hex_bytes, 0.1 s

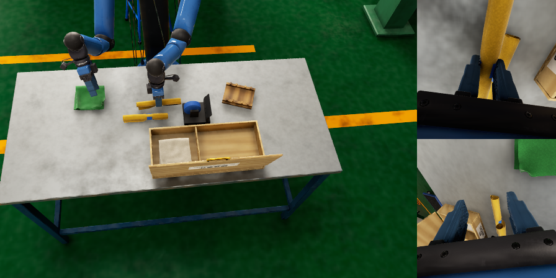R -406 1304 937, 27 84 -47, -11 51 85, 60. L -129 1384 946, 1 100 -8, 18 -8 -98, 23. Base. Camera 2312, 7 88 48, 100 -8 0

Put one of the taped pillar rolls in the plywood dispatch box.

8008008008008008005CB81F82A742766804801FD9800800800
